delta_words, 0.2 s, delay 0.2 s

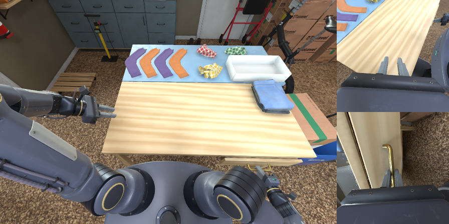R 512 820 138, 3 50 86, -1 86 -50, 10. L -258 519 330, 65 71 28, 39 0 -92, 25. Base. Camera 1529, 0 84 54, 100 0 0

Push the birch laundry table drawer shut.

R right 2 up 2 away 11 tipaway 0 close 10 L right 0 tipaway 0 B500500500
